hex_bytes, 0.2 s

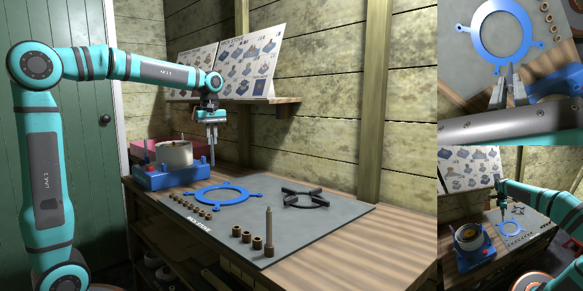R -33 183 1081, 1 100 -1, -96 0 -26, 13. Camera 391, -1 18 98, 100 4 0

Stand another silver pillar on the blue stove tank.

5B37FA7C4800800800EB7
